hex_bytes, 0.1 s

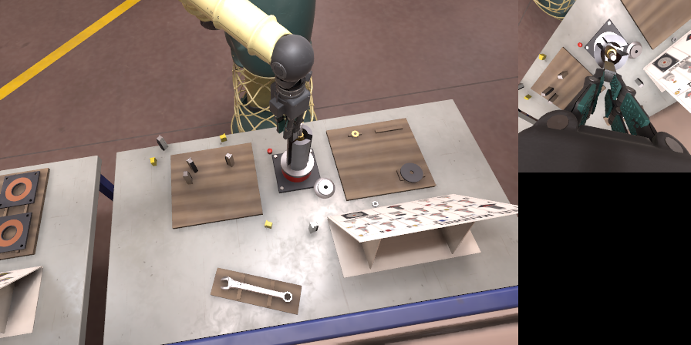R 35 683 478, 0 100 0, 62 0 -78, 13. Base. Camera 993, -5 89 45, 100 6 0

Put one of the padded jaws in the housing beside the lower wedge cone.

8077FF837800800800EE2800800800
